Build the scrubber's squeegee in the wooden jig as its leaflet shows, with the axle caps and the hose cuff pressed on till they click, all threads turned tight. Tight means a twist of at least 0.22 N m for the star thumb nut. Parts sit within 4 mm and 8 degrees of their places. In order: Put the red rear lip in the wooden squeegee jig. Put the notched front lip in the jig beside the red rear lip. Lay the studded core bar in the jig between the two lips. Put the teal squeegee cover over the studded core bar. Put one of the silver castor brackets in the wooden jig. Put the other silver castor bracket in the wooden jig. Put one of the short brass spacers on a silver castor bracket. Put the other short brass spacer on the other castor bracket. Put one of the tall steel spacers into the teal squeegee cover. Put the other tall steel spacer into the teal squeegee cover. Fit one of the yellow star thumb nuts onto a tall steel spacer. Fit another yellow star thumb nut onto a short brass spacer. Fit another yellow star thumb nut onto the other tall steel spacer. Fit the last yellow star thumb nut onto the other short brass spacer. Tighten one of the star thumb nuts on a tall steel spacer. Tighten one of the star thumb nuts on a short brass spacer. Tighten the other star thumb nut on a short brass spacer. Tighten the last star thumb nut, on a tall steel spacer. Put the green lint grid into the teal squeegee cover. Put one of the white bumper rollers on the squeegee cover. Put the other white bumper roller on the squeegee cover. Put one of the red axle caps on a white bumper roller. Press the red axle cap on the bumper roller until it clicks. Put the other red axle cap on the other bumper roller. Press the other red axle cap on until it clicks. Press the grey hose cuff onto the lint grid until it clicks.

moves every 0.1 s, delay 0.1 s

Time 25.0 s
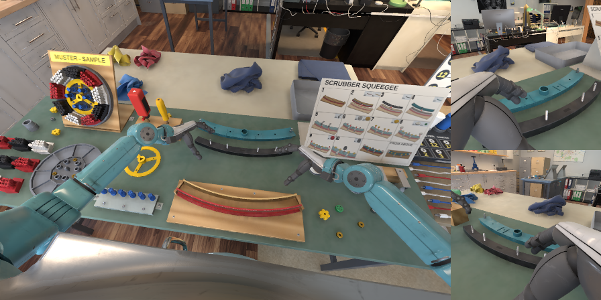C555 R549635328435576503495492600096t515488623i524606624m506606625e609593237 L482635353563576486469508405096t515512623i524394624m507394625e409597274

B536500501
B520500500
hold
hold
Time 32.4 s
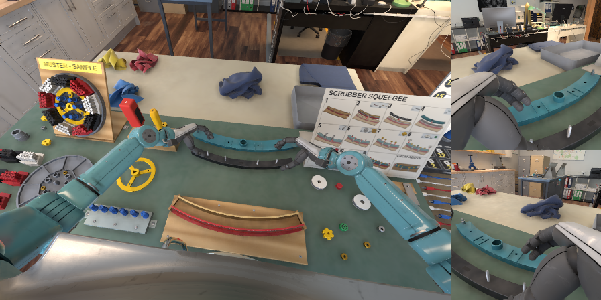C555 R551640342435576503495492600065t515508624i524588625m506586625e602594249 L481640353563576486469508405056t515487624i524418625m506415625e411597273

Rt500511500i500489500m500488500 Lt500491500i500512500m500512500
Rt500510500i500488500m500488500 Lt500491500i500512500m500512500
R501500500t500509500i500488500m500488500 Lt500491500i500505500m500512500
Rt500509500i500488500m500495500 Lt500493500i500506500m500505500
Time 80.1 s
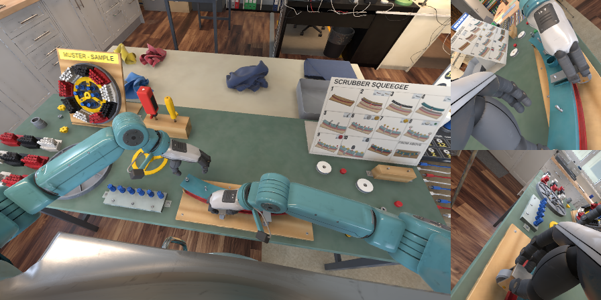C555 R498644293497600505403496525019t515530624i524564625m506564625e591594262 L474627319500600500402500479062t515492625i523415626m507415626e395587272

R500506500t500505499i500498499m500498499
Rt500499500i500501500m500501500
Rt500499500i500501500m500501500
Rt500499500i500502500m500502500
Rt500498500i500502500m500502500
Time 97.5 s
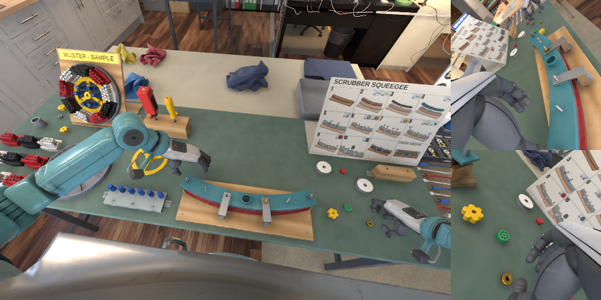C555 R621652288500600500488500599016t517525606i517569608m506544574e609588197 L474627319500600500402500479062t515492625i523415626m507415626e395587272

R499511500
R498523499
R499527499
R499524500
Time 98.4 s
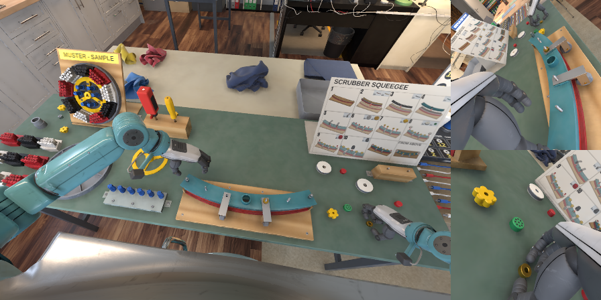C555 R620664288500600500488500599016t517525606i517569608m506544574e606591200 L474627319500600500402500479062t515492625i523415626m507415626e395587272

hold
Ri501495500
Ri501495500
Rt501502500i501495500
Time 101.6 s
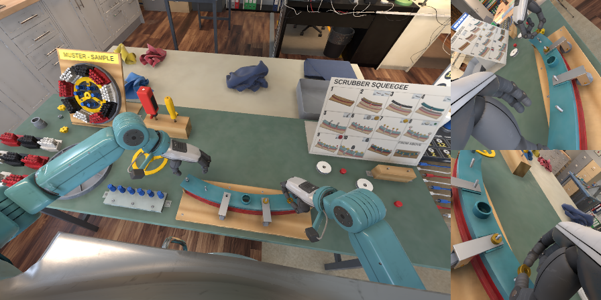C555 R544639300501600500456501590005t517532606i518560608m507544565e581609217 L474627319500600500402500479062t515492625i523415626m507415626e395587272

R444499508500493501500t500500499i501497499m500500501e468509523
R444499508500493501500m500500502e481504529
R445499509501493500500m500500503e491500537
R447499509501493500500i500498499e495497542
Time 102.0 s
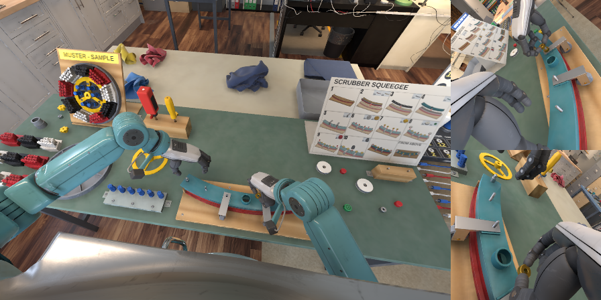C555 R520638304500600500447500585006t517531606i519559608m506544566e572611230 L474627319500600500402500479062t515492625i523415626m507415626e395587272

R454499507500494501500e496495539
R465500505500495501500t500502500i500497499e493496529
R481500503t500503499i501496498m500500499
R494500501t500502499
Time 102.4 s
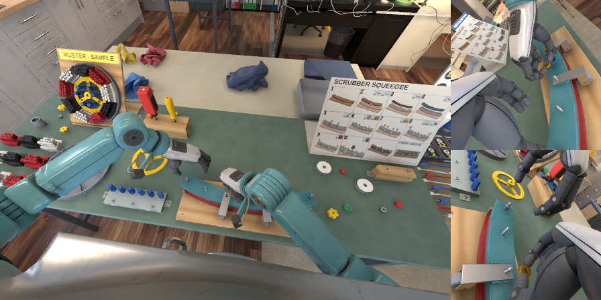C555 R502638306501600500440500580006t517531606i518559608m507544568e569609242 L474627319500600500402500479062t515492625i523415626m507415626e395587272

hold
Rt500501499i500497498
Rm500500501
Ri500497499
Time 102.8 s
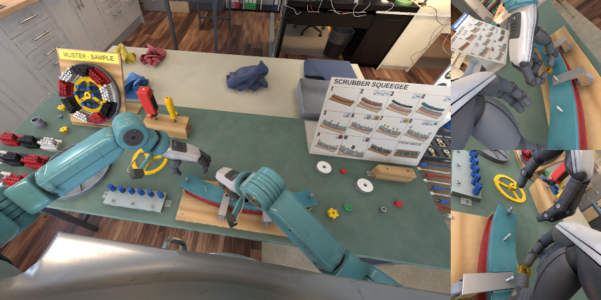C555 R501638307500600500440500580005t517532606i518560608m507544567e569609242 L474626319500600500402500479062t515492625i523415626m507415626e395587272

R500504500500500499500
R500510500500500497500
R500514500501500496500
R500513500
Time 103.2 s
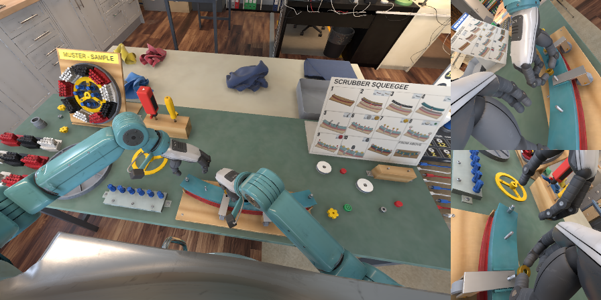C555 R502641307503600501440501580005t517532606i518560608m507544567e568609241 L474626319500600500402500479062t515492625i523415626m507415626e395587272

R500510499
hold
hold
hold
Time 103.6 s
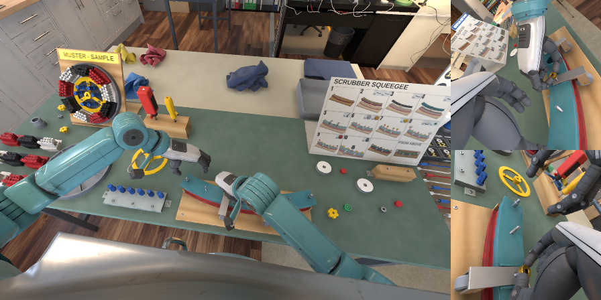C555 R502644306504600501440501580005t517532606i518560608m507544567e568610241 L474626319500600500402500479062t515492625i523415626m507415626e395587272

hold
R500506500
R500512501
R500510501t499500500i500499500
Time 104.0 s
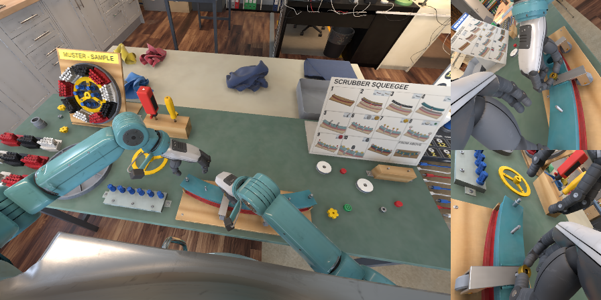C555 R502646306504600501440501580005t517532606i518560608m507544567e568610240 L474626319500600500402500479062t515492625i523415626m507415626e395587272

Rt500499500i500501500
R501500500t500499500i500502500
Rt500498500i500503500
Rt500497500i500503500
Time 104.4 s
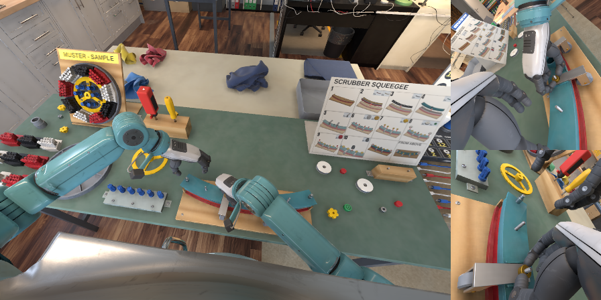C555 R502647307504600501440501580007t517531606i518561608m507544568e569610240 L474626319500600500402500479062t515492625i523415626m507415626e395587272

Rt499495500i499505500
Rt500498500
Ri499503500
hold
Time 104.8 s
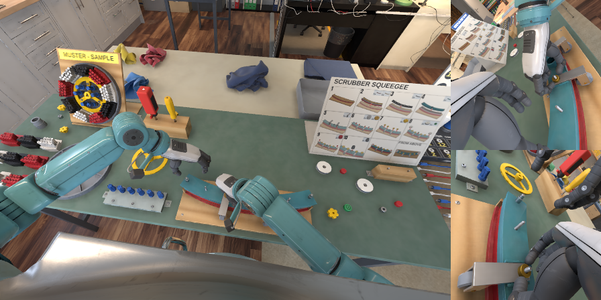C555 R502647307504600501440501580013t517527607i517566608m507544568e569610240 L474626319500600500402500479062t515492625i523415626m507415626e395587272

Ri500499500
Ri500499500
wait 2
R503486500i500501500
R510474500t500498500i500503500m500499503
R528477499500503500500m500499505
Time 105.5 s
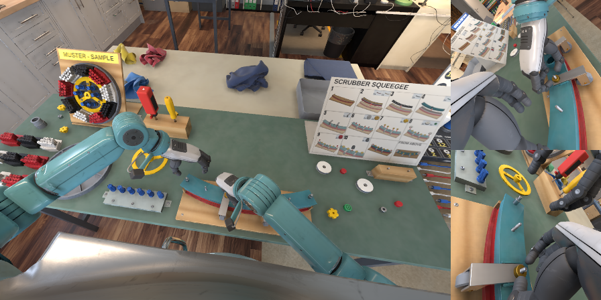C555 R504642307504600502440501580014t517527606i517567608m507544568e570609241 L474626319500600500402500479062t515492625i523415626m507415626e395587272

R546488498499506500500m500500505
R555495496499508501500
R557498497500510501500m500500502
R556500497500510500500
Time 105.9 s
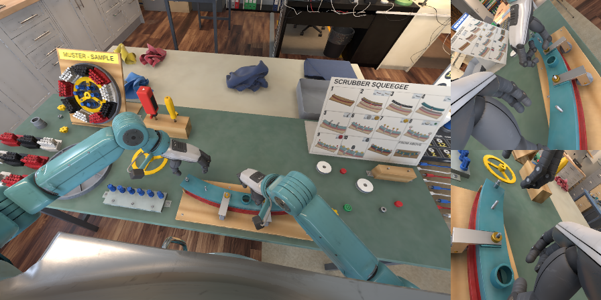C555 R525638305503600501450501586016t517525606i517568608m507544573e584607233 L474626319500600500402500479062t515492625i523415626m507415626e395587272

R556501497500509500500
R556501498500508500500
R556501497499508500500
R556501497499509500500
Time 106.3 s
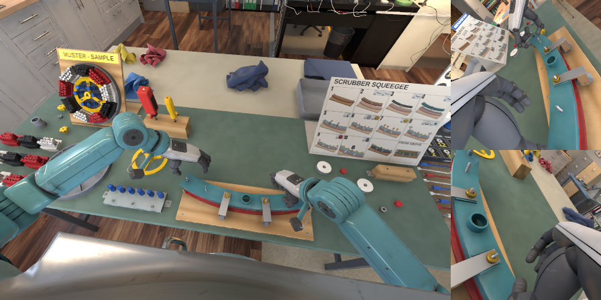C555 R549638304502600500461501592016t517525606i517569608m507543574e600601224 L474626319500600500402500479062t515492625i523415626m507415626e395587272

R556501497500509500500
R556501497500508500500
R556501498500508500500
R556501498500509500500
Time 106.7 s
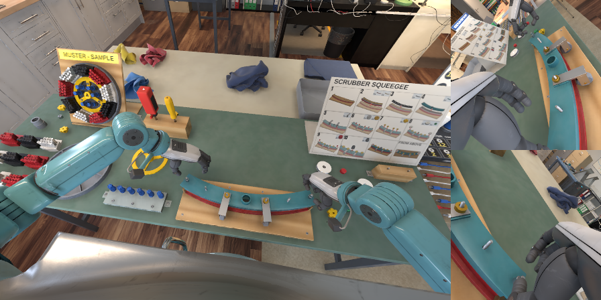C555 R573639303502600500473501596016t517525606i517569608m507543574e612590216 L474626319500600500402500479062t515492625i523415626m507415626e395587272

R556500497500509500500
R556500497500508500500
R556501497500508500500
R556501497500508500500
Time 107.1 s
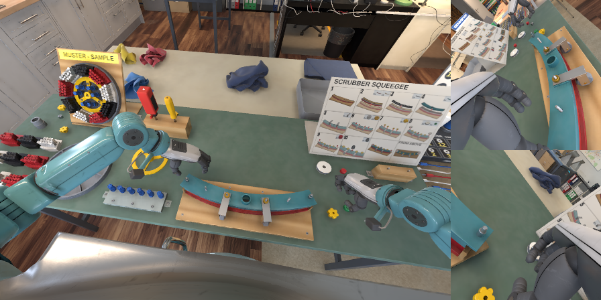C555 R597639302501600499485501599016t517525606i517569608m507543574e621578210 L474626319500600500402500479062t515492625i523415626m507415626e395587272

R556501497500509500500
R556503497500510500500
R555507498501510500500
R554513498501509500500
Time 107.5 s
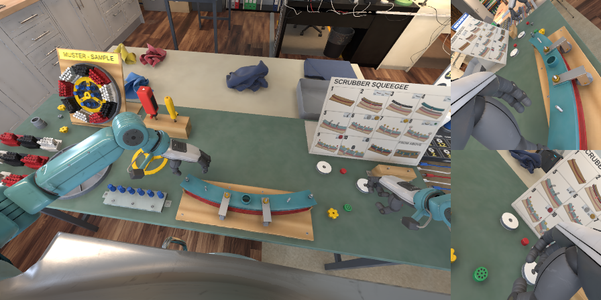C555 R621640301500600500499500600016t517525606i517569608m507543574e626570208 L474626319500600500402500479062t515492625i523415626m507415626e395587272

R549520497500507500500
R535525498500504500500
R519526499
R507518500
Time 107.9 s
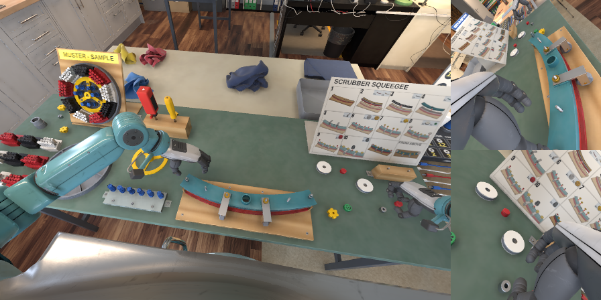C555 R636650300499600500505500600016t517525606i517569608m507543574e626571212 L474626319500600500402500479062t515492625i523415626m507415626e395587272

R502507500
hold
hold
hold
R499511498
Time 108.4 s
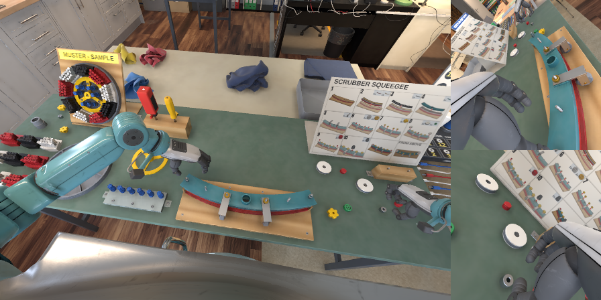C555 R637652300500600500505500600016t517525606i517569608m507543574e625572212 L474626319500600500402500479062t515492625i523415626m507415626e395587272

R499522497
R500526498
R500524499
R500515500
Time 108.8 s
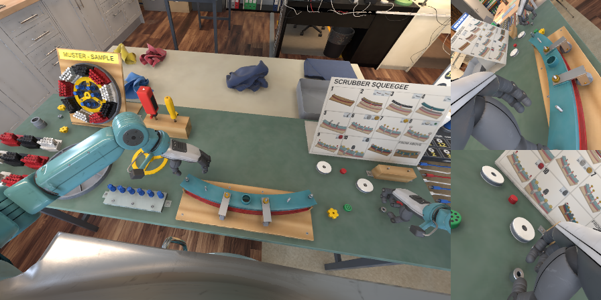C555 R636660299500600500505500600016t517525606i517569608m507543574e622578214 L474626319500600500402500479062t515492625i523415626m507415626e395587272

R500505500
hold
Rt500503500i500497500
Rt500505500i500495500
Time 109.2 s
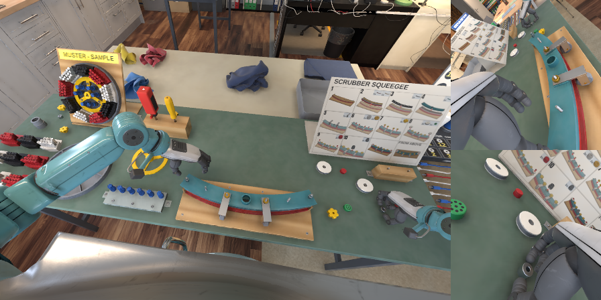C555 R636663299500600500505500600015t517526606i517568608m507543574e622579215 L474626319500600500402500479062t515492625i523415626m507415626e395587272

Ri500495500
Rt500503500i501495500
Ri501495500
Rt500502500i501495500
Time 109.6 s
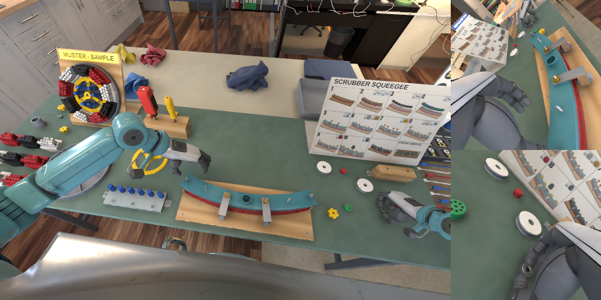C555 R636663299500600500505500600007t517530607i518561608m507543574e622579215 L474626319500600500402500479062t515492625i523415626m507415626e395587272

Rt500502500i500495500
Rt500500499i500499499
Rt500502498i500497498m500500498
Rm500500497
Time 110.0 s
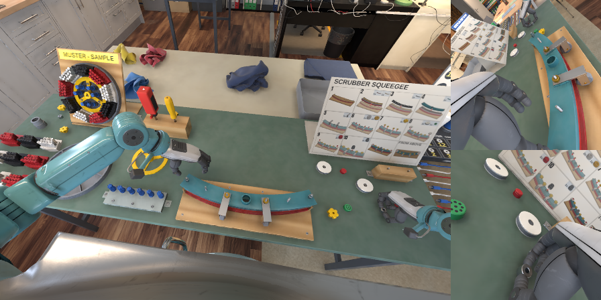C555 R636663299500600500505500600006t517531606i518559608m507543574e622579215 L474626319500600500402500479062t515492625i523415626m507415626e395587272

Rt501504499i501496499m500500497
Ri501496498m500500497
Rm500500497
Rm500500497
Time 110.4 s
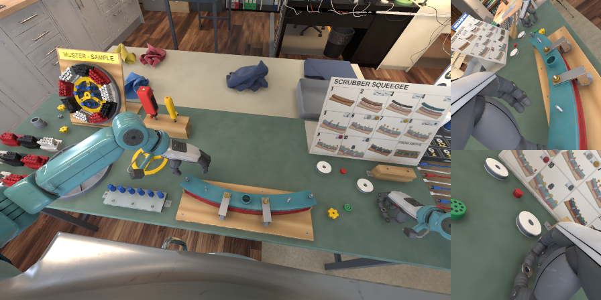C555 R636663299500600500505500600005t518532606i518560608m507544569e622579215 L474626319500600500402500479062t515492625i523415626m507415626e395587272

hold
Rt499502499m500500497
hold
R501501500
Ri501495498m500501498
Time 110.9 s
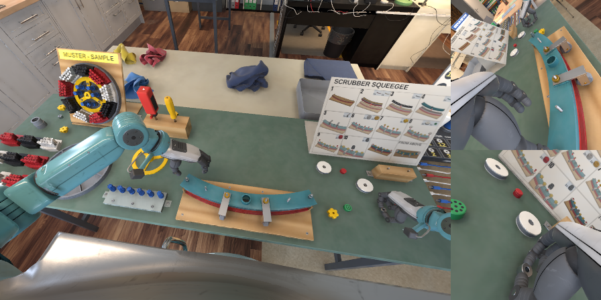C555 R636663299500600500505500600005t518532606i518560608m507544566e622579215 L474626319500600500402500479062t515492625i523415626m507415626e395587272

hold
hold
R498486499
R494471499
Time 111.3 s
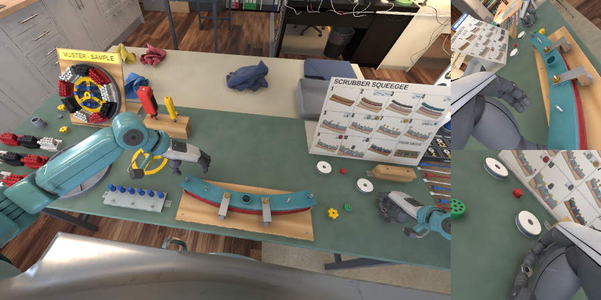C555 R636662299500600500505500600005t518532606i519560608m507545564e622578214 L474626319500600500402500479062t515492625i523415626m507415626e395587272

R481463501
R467465502500499500500
R456472502500498500500
R451480503500496500500
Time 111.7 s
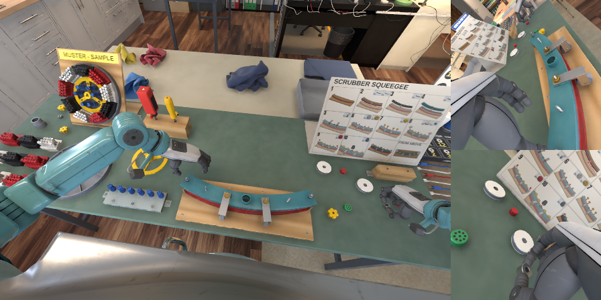C555 R627648299501600500504500600005t518532607i519560609m507545564e625572208 L474626319500600500402500479062t515492625i523415626m507415626e395587272

R448487503500496501500
R447491502500496501500
R446494502500497501500
R446495502500497500500
